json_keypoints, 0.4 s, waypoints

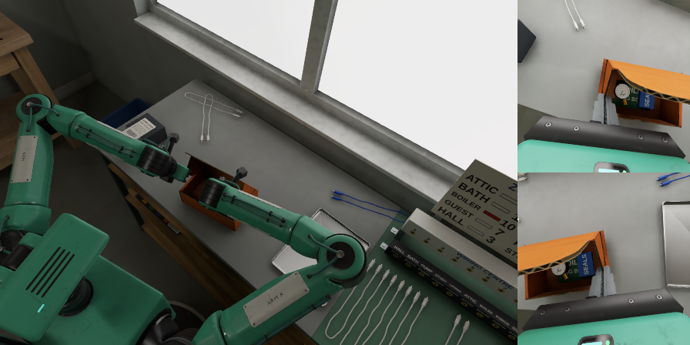R 531 -110 948, 50 -3 -87, -5 -100 0, 2. L 541 106 950, 50 -1 -87, -3 -100 0, 2. Base. Camera 46 -413 1888, 54 26 -80, 47 -88 4
{"right": {"points": [472.0, -107.0, 1052.5, 531.9, -99.0, 948.2, 530.9, -121.1, 948.3]}, "left": {"points": [480.8, 107.2, 1054.1, 540.4, 94.5, 950.1, 541.1, 116.6, 950.2]}, "base": [0.0, 0.0, 0.000]}

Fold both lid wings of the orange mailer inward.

{"right": {"points": [431.7, -104.0, 1002.3, 516.4, -98.5, 916.9, 515.5, -118.5, 917.0]}, "left": {"points": [440.7, 109.1, 1002.6, 524.7, 96.1, 917.3, 525.5, 116.1, 917.3]}}
